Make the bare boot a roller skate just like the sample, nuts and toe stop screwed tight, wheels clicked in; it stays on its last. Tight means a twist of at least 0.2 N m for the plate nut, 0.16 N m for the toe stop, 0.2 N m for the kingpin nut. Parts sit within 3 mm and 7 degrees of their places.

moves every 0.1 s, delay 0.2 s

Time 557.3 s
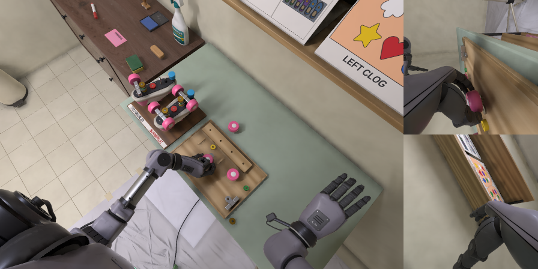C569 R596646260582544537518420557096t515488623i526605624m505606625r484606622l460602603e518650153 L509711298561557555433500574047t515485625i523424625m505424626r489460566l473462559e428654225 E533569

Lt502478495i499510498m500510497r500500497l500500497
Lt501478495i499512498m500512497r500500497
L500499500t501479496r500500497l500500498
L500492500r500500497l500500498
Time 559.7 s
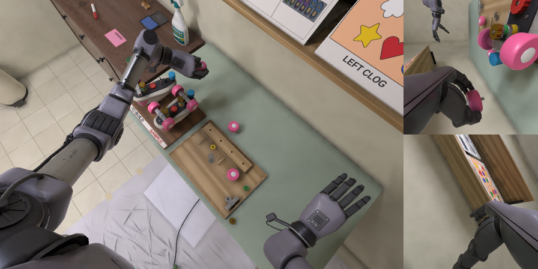C569 R596646260582544537518420557096t515488623i526605624m505606625r484606622l460602603e518650153 L501666389562557554434501575044t515483624i523424625m505424625r488457555l472460551e439626306 E533569

L498500519500499501500
L499501509
hold
hold
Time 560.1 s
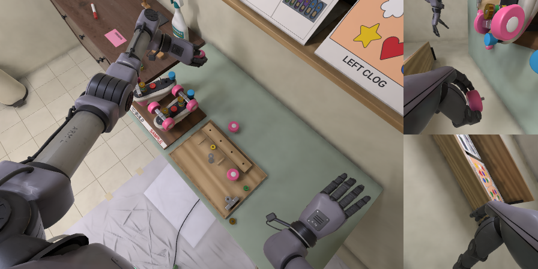C569 R596646260582544537518420557096t515488623i526605624m505606625r484606622l460602603e518650153 L500665399561557555433500575044t515483624i523424625m505424625r488457555l472460551e448608317 E533569

hold
hold
hold
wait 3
B499500504
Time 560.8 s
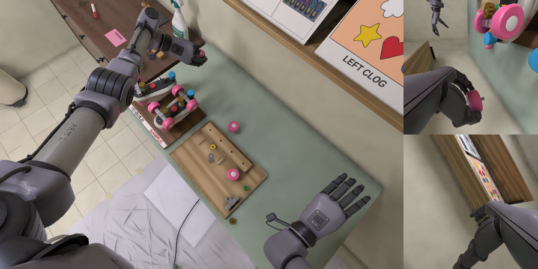C569 R596646260582544537518420557096t515488623i526605624m505606625r484606622l460602603e518650153 L500666399561558555433500574044t515483624i523424625m505424625r488457555l472460551e448607318 E533569

B493497516
B485494534
B479490549
L498501499 B476488557
B475488558
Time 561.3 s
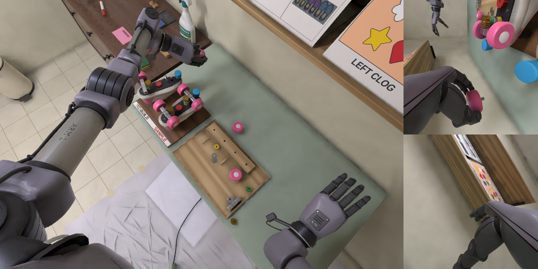C569 R589643261581544539516420558096t515488623i526605624m505606625r484606622l460602603e514647150 L488663396559558556431500572044t515483624i523424625m505424625r488457555l472460551e437604311 E533569

B478489553
L500500500 B483492540
B491496522
hold
